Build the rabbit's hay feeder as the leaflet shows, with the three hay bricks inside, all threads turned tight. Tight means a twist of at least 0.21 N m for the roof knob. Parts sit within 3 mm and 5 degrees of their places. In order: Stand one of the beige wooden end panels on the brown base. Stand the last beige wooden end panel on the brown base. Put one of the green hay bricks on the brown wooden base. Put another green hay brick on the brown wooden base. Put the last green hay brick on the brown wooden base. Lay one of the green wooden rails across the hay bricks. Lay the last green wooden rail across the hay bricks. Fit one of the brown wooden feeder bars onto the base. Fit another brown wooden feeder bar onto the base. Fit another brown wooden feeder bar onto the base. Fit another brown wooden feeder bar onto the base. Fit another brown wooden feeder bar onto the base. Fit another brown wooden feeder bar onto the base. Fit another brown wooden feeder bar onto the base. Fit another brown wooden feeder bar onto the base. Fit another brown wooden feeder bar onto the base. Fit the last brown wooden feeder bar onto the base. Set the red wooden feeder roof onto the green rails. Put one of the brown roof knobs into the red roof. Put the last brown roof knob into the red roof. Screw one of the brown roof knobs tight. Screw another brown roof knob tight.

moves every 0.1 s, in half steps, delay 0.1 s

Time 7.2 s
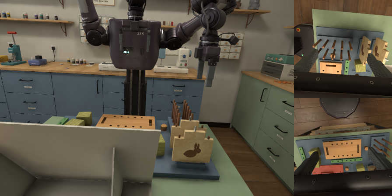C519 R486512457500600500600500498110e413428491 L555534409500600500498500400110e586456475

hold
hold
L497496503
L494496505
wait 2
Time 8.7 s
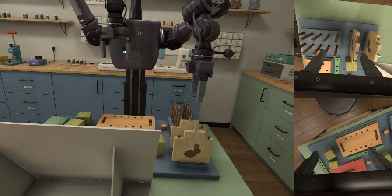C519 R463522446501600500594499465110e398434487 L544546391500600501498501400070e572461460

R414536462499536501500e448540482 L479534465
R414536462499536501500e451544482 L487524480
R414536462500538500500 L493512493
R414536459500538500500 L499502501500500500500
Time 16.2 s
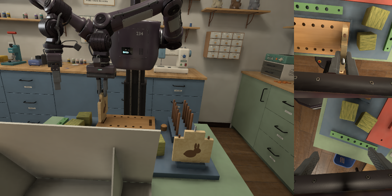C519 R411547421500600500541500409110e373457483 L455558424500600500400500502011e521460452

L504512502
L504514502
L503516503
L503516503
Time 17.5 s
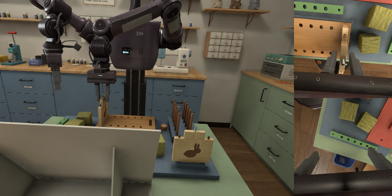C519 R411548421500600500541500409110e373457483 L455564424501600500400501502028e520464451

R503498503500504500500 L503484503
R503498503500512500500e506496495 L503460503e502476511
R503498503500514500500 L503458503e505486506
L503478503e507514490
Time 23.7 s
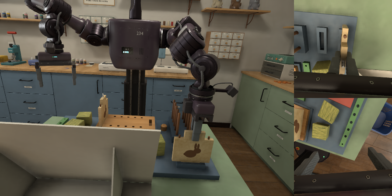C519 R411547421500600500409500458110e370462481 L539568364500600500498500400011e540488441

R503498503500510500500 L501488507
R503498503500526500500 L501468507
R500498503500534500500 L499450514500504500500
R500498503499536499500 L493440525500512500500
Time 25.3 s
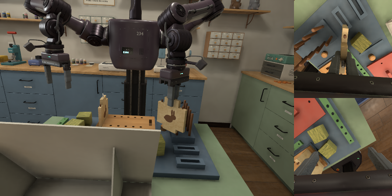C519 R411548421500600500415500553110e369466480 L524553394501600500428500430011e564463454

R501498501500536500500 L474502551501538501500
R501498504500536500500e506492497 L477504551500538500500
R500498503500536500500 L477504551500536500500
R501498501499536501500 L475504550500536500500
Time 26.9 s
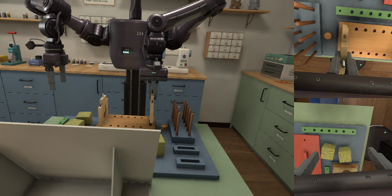C519 R411547421500600500488500599110e369464480 L508559424501600500400501502011e568459458

hold
hold
L501498499
hold
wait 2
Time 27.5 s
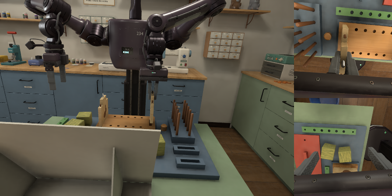C519 R411547421500600500488500599110e369464480 L508558423501600500400501502011e567459458

L500506503
L500512503
L500514503
L501512501
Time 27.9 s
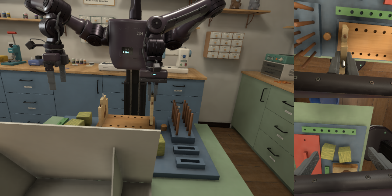C519 R411547421500600500488500599110e369464480 L508561423501600500400501502011e567459458

L501514501
L503516503
L503516503
L503514503
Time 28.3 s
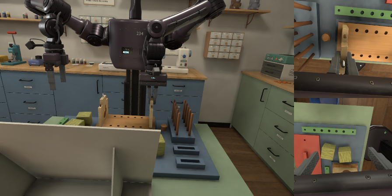C519 R411547421500600500488500599110e369464480 L508564423500600500400500502011e567461456

L503508503
L503502503
hold
hold
R514514503500500500462 L503502503500500500516
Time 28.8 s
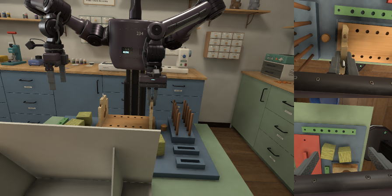C519 R411547421500600500488500599110e369464480 L508565423500600500400500502011e567462456

R528530507
R542544508
R553554508
R558564510
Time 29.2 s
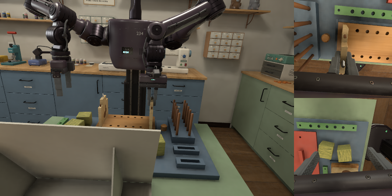C519 R418555421500600500488500599100e371466477 L508565423500600500400500502015e567462456

R558566510500498500500 L501502501
R553562508e533516456
R546556509e531516460 L500494503
R534544507e524514470 L500472503
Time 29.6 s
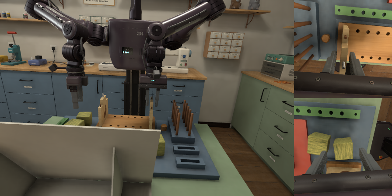C519 R430570423500600501487499599072e377470467 L508566423500600500400500502027e567463456

R521530505e516512479 L504448502
R508514503e509508489 L517428501500496500500
Re502506496 L533420500500490500500
L564438496500478500500
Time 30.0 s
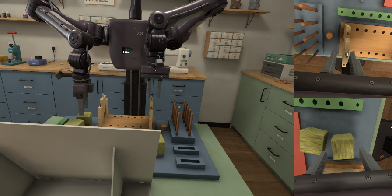C519 R434576423500600500487500599072e381472463 L511554423500600500400500500027e569458460

L594464490500470500500
L608482485500466500500e558506542
L610490486500464500500e551508540
L605496488500464500500
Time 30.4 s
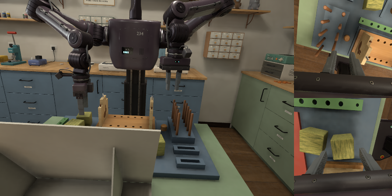C519 R434576423500600500487500599072e380473463 L531546420500600500403500477027e582457470

L597500490500468500500
L574506495500476497500
L547510498500484497500
L523506498
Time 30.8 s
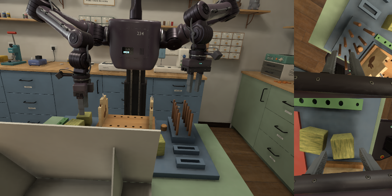C519 R434576424500600500487500599072e380473463 L550547418500600500410500456027e592461477

hold
hold
hold
hold
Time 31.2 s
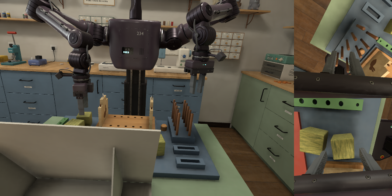C519 R434576423500600500487500599072e380473463 L552548418500600500411500455027e593462478

hold
L497500503
R497500503
L497498503
hold
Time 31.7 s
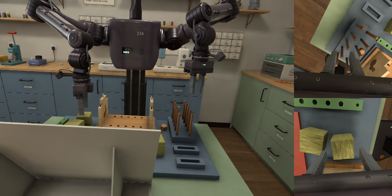C519 R434576423500600500487500599072e380473463 L551548418500600500411500455027e593462478

R500498503 L499498501500498500500
hold
R500508503 L500498503
R500526506
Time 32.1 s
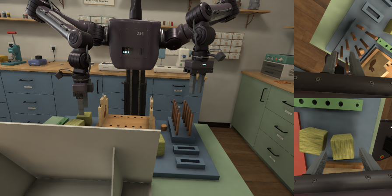C519 R434576424500600500487500599072e380473463 L551548418500600500411500454027e592462478

R498538507
R498538504e498534489
R499526501e493534493
R499512501
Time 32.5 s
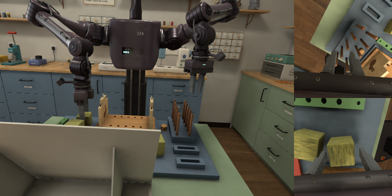C519 R434584424500600500487500599072e380478461 L551548418500600500411500454027e593462478

hold
hold
R500498503497500500460
R500498503497500500460
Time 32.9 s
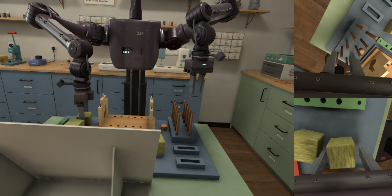C519 R434584424500600500487500599072e380480461 L551548418500600500411500454027e593462478

R499498501500500500460
hold
hold
R500500503500500500460
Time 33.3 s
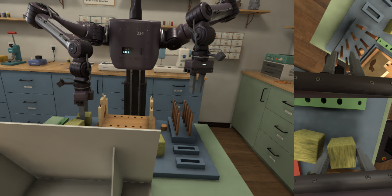C519 R434584424500600500487500599056e380480461 L551548418500600500411500454027e593462478

R500496503500500500490 L500498503500498500500
R500476503500500500490 L500498503500484500500
R500448503500500500490 L500498503500470500500
R500422503 L498498504500464500500e496500496
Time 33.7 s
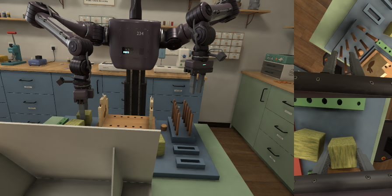C519 R434581424500600500487500599055e379479462 L551548418500600500416500446027e593462478

R500404503 L498500504500462500500
R500394503e499452523 L500498503500462500500
R504394502e510440523 L499498501500464500500
R521400502500502500500e528432518 L499500501500464500500
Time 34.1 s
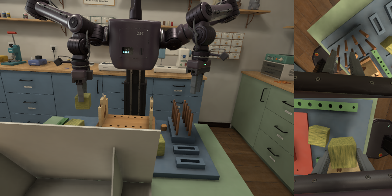C519 R434559424500600499487501599055e377470467 L551547418500600500435500424027e593463478

R544410503500506500500e546428509 L501500501500464500500
R571430503500510500500e561444490 L501498501500462500500
R590454504500512500500e569468472 L500498503499462499500
R596482504500514500500e576476468 L500500503499464499500
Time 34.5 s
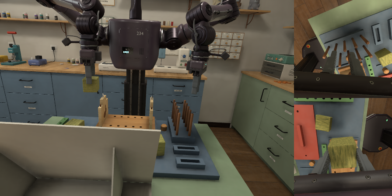C519 R446542425500600499493501600055e386456469 L551548418500600500459500409027e593463477

R592500503501512499500e578480469 L500500503500464500500
R569512502500508497500e558494474 L500498503500464500500
R541516503499506499500 L499498501500466500500
R517510504 L494498503500478500500
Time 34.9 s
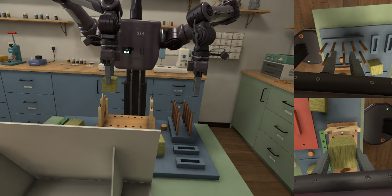C519 R464543425500600500501500600055e401452463 L552548418500600500486500401027e594464477

L494496503
hold
hold
R499518501
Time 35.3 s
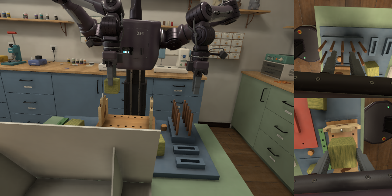C519 R465543425500600500502500600055e403452462 L551548418500600500492500400027e594465477

R499538501
R497552500
R497560500
R497564503
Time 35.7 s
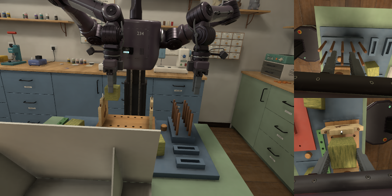C519 R465553424500600500502500600055e403456459 L551548418500600500492500400027e594465477

R498562504e511530479
R498562504e512528481
R497560503e511532479
R497554503e509532481
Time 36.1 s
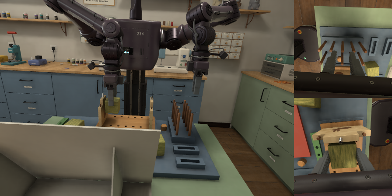C519 R465567425500600500502500600055e405463454 L551548418500600500492500400027e594465477

R499546501e509528483
R499532501e509520489
R499518501
R498508504
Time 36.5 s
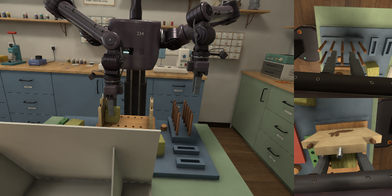C519 R465577424500600500502500600055e407468451 L551548418500600500492500400027e594465477

hold
R497498503
hold
hold
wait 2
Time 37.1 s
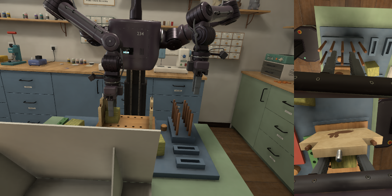C519 R465577424500600500502500600055e407469451 L551548418500600500492500400027e594465477

hold
hold
R497498503500500500513
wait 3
R499500501
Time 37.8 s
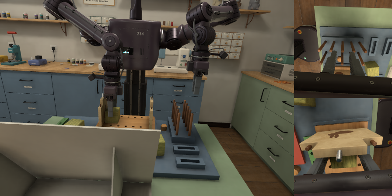C519 R465577424500600500502500600068e406469451 L551548418500600500492500400027e594465477

hold
R497488503
R497466503
R496440501500500500512
R494418500 L498498504
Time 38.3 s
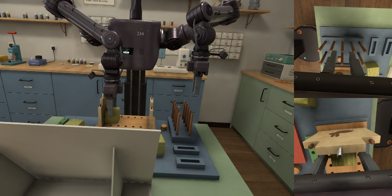C519 R465574424500600500502500600068e406467452 L551548418500600500492500400027e594465477

R483410494500502500500e485454530
R467412484500506500500e479458533
R446432474500508500500e470472530
R427462461500510500500e466488523
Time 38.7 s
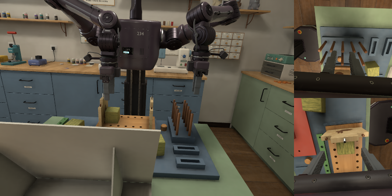C519 R461555422500600499504501600080e401458459 L552548418500600500492500400027e594465477

R417492454500512500500e468504513
R417520454500512500500e473518503
R424542458500510500500e478530493
R432560464500510500500e474550483
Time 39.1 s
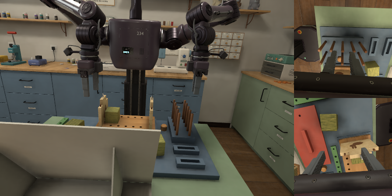C519 R444553412500600500512500599080e393458463 L551548418500600500492500400027e594465477

R445570472500508500500e478558479
R457576480500506500500e483564478
R472570487499504501500e490556480
R487552495
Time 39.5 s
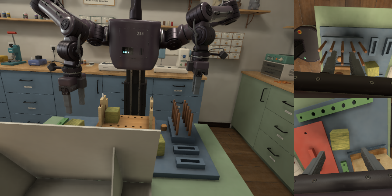C519 R432568405501600500518499598080e388470459 L551548418500600500492500400027e594465477

R497530500
hold
hold
hold
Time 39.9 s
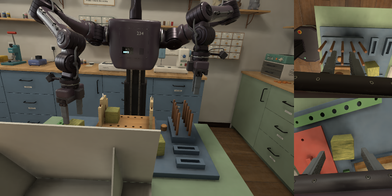C519 R430576404500600500519500598080e387475457 L551548418500600500492500400027e594465477

hold
R499518501e502520493
R500536500e502536487
R500540503e500536489
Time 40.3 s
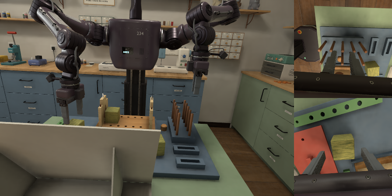C519 R430577404500600500519500598080e387476457 L551548418500600500492500400027e594465477

R500534503e505524490
R500520503
hold
hold
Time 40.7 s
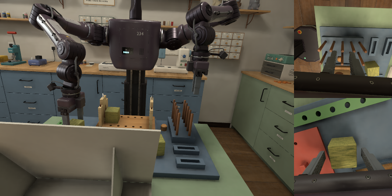C519 R431585404500600500519500598080e387481455 L551548418500600500492500400027e594465477

R499498501500500500460
R499498501500500500460
R498498504500500500460
hold
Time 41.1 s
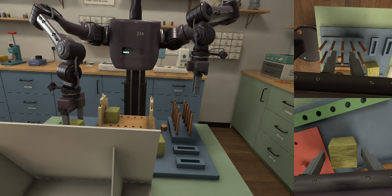C519 R431585404500600500519500598075e387481455 L551548418500600500492500400027e594465477

R499498501499500499460
R499500501499500499460
R499496501500500500490
R500474503500500500490
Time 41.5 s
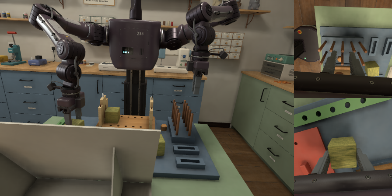C519 R430584404500600500519500598055e387481456 L551548418500600500492500400027e594465477

R501446501500500500490
R503420503
R508402509
R518394511500498500500e509450513
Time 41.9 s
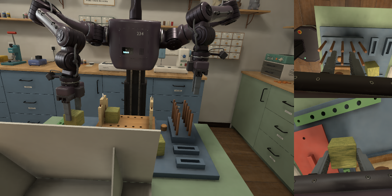C519 R431571404500600500519500598055e385477458 L551548418500600500492500400027e594465477

R529396514e522440512
R546404520500496500500e536436510
R563416527500494500500e546436509
R578436532500492500500e554446502
